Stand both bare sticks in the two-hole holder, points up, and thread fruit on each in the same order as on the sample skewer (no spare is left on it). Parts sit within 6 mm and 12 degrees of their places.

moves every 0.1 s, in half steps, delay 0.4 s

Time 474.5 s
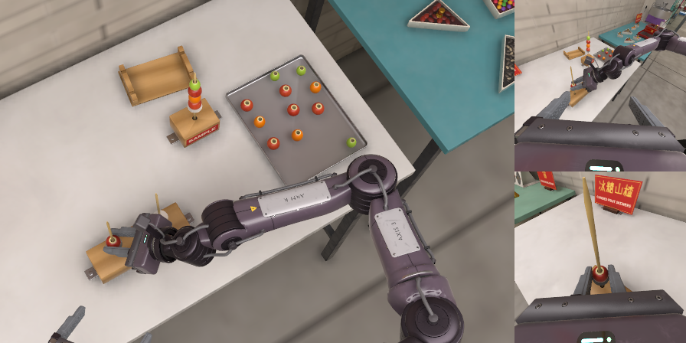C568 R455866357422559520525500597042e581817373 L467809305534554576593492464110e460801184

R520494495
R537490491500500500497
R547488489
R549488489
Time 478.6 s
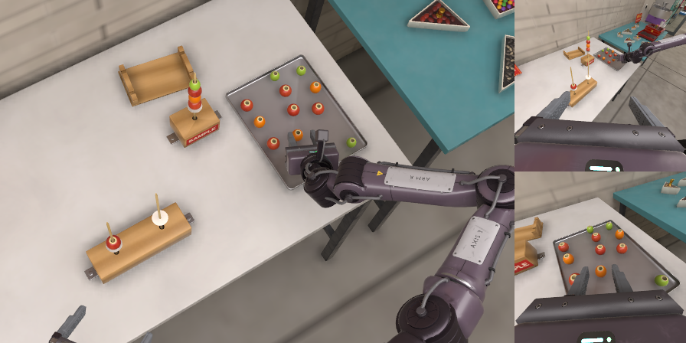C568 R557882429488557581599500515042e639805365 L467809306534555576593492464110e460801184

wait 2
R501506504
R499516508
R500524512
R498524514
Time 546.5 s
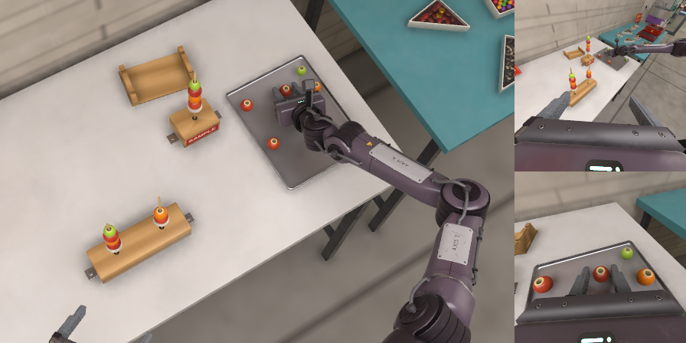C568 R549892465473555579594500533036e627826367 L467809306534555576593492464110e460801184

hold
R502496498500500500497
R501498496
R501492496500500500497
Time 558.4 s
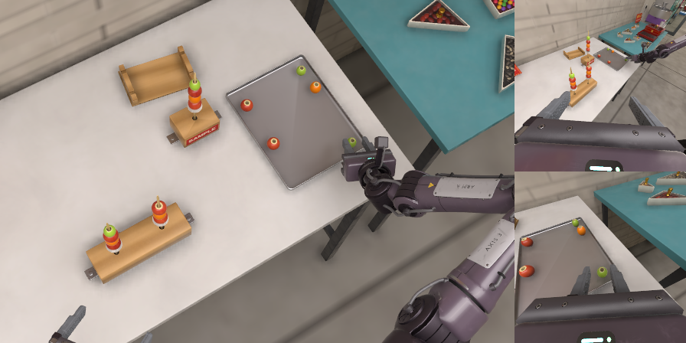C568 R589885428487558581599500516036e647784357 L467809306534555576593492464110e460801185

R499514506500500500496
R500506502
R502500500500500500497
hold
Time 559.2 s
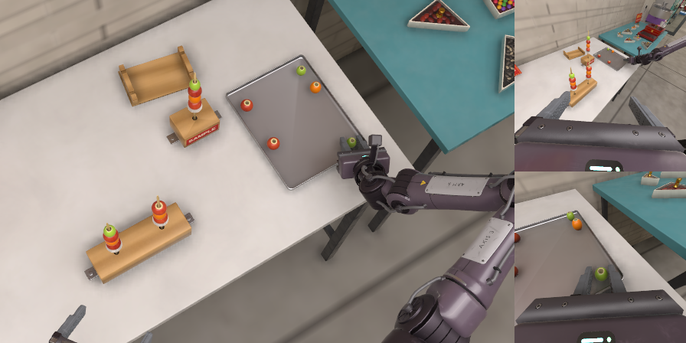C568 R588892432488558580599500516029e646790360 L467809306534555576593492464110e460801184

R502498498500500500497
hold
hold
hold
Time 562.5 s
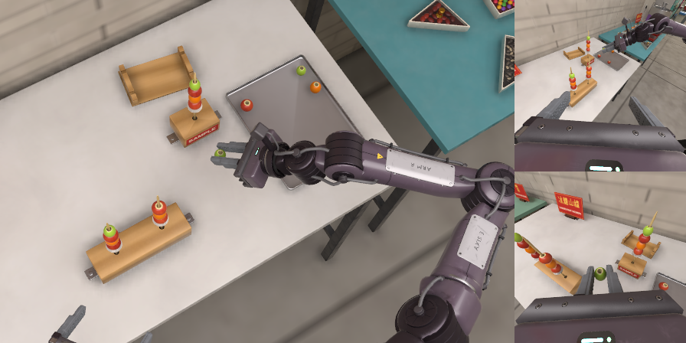C568 R503839392422558523527499596022e633808369 L467809306534555576593492464110e460801184

R469456440500492500500
R474466457
R481480476
R490492489
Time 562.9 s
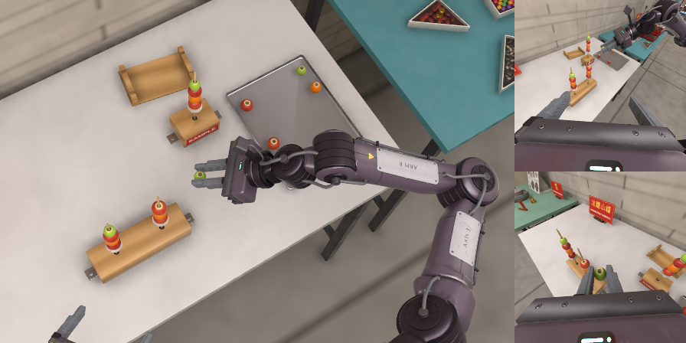C568 R496829377419558510512500599022e622812373 L467809306534555576593492464110e460801184

hold
R504498499
hold
hold
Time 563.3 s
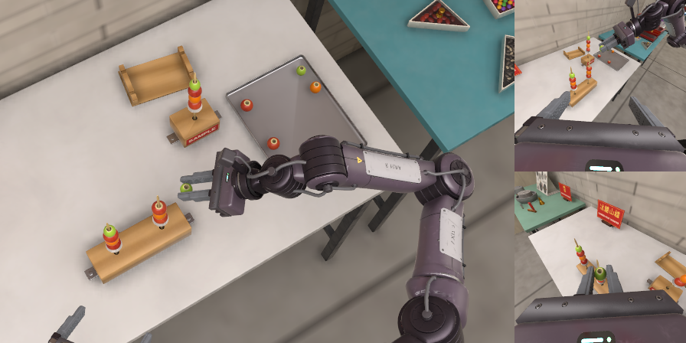C568 R491824371420559509511500599022e614813375 L467809305534554576593492464110e460801184

hold
hold
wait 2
R504498499
hold
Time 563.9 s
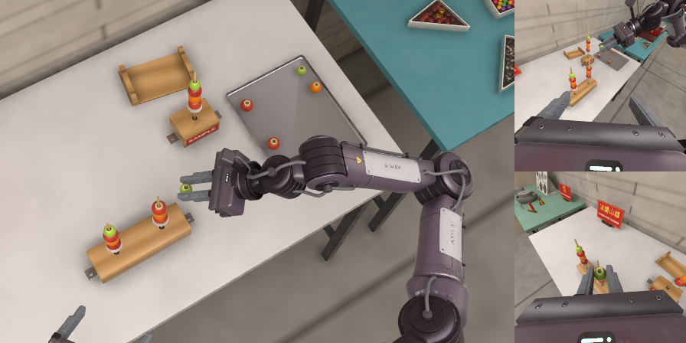C568 R491824371419559509511500599022e614813375 L467809306534555576593492464110e460801184

hold
R502500498
R500500498
R488498498
R471498498
R459498498
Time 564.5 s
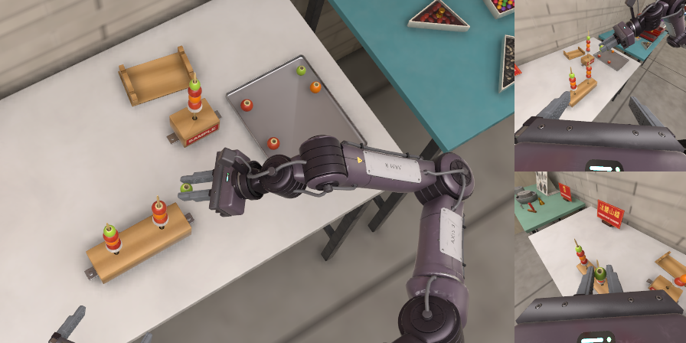C568 R491824371419558509511500599022e614813375 L467809306534555576593492464110e460801184

R455500496
R461504495
R469510496500502500500
R484514498
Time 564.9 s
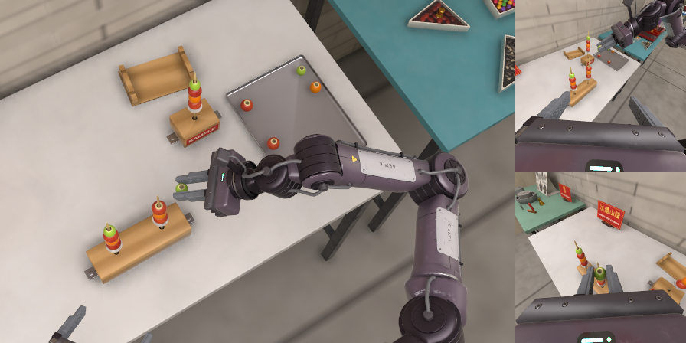C568 R487824371419559509511500599022e608815375 L467809306534555576593492464110e460801184

R496518499
R502520500
R502520500
R502520500
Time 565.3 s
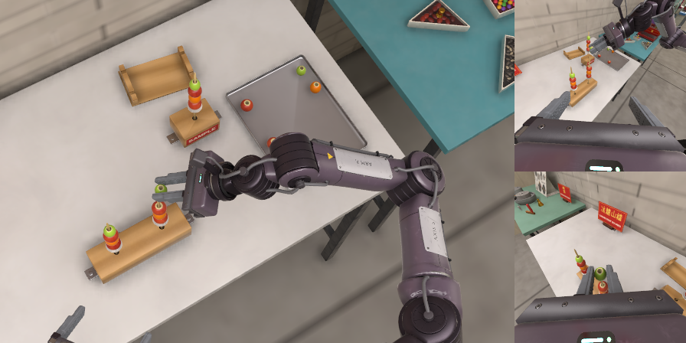C568 R478827371420559510512500599022e600817376 L467809305534554576593492464110e460801184

R502522498
R502528498
R502534500
R502542502
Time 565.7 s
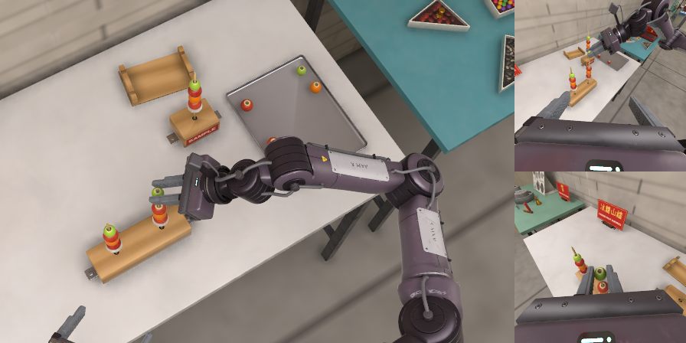C568 R478831371420559510512500599022e602818375 L467809305534555576593492464110e460801184

R502544502
R502534502
R502522500500500502516
R504510499
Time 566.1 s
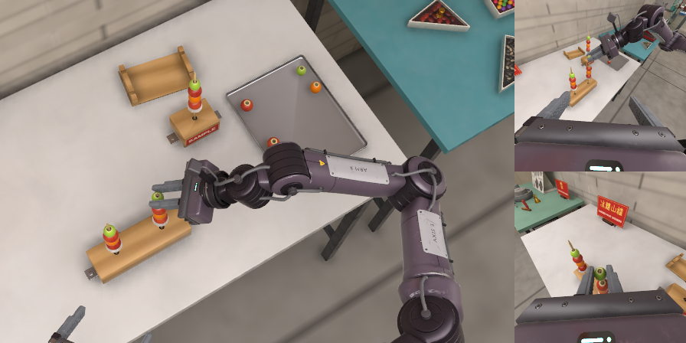C568 R478838371420559510512500599022e604821374 L467809305534554576593492464110e460801184

R504502497
hold
hold
hold
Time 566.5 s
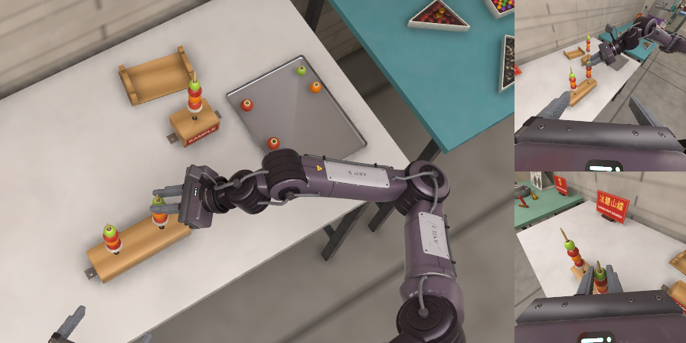C568 R478845372419558510512500599022e607823373 L467809305534554576593492464110e460801184

hold
hold
R518494498
R536490495
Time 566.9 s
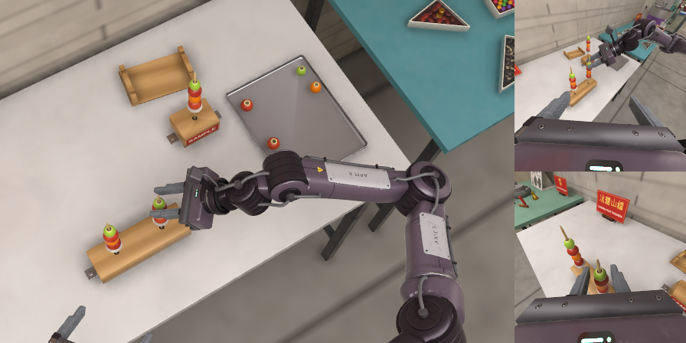C568 R478845371419558510512500599038e607823373 L467809305534555576593492464110e460801184

R552488493
R562482493
R568470499
R573460502
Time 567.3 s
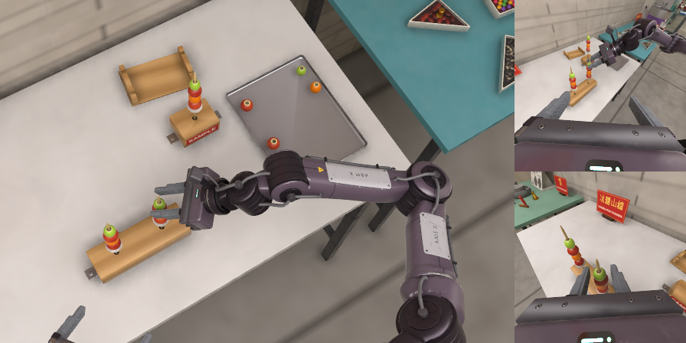C568 R481844371419558510512500599038e610822373 L467809306534554576593492464110e460801184

R572460496
R567468491
R549480487
R529490488
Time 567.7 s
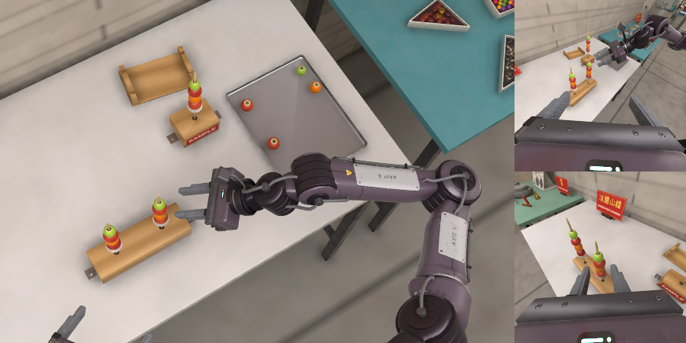C568 R494840371419558510512500599038e625813371 L467809305534554576593492464110e460801184

R513498492
hold
hold
hold
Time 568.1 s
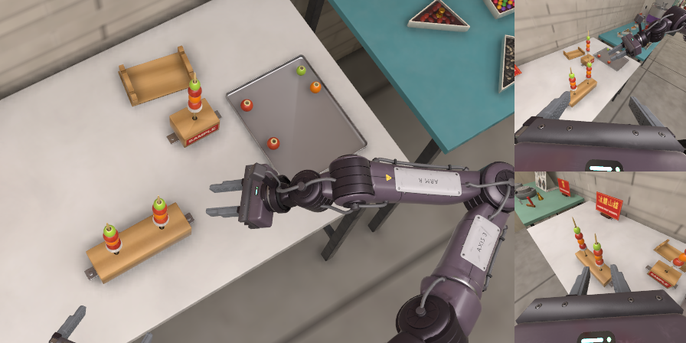C568 R507834368419558510512500599038e637804367 L467809305534554576593492464110e460801184

hold
hold
hold
hold
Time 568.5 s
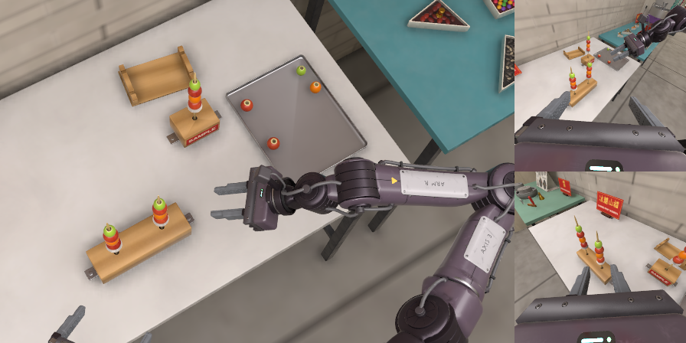C568 R507834368419558509512500599038e638803366 L467809306534555576593492464110e460801184

hold
hold
hold
hold
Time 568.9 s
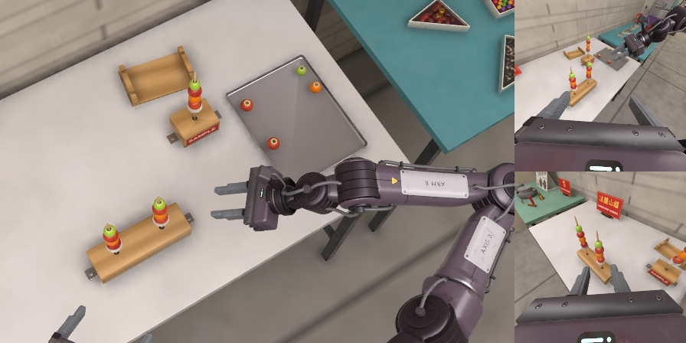C568 R507834368419558510512500599038e638803366 L467809306534555576593492464110e460801184

hold
hold
hold
hold
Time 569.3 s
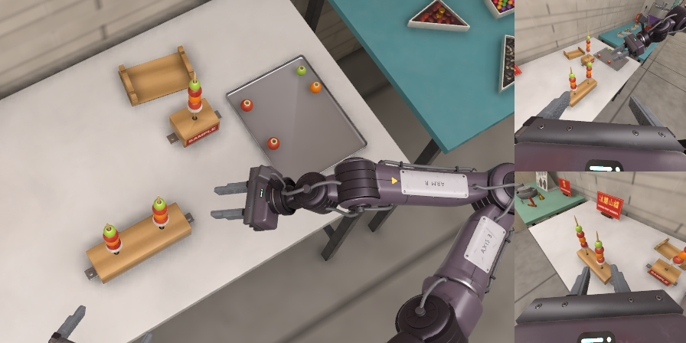C568 R507834368419558510512500599038e638803366 L467809306534555576593492464110e460801184

done
